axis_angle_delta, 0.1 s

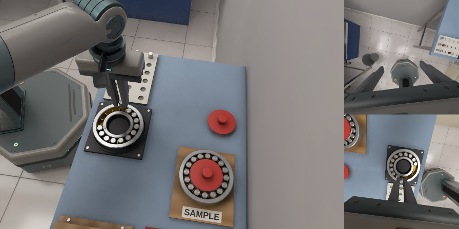R 486 -488 71, 0 0 -100, -93 36 0, 13. L 520 -14 252, 0 0 -100, 0 -100 0, 128. Camera 511 -854 620, 15 48 -87, 97 -23 4

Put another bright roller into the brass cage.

right position: 0.0 -0.1 -0.5; gripper: 0.9
left position: 0.0 0.0 0.0; rotation: -0.46 -0.86 -0.20 0.1
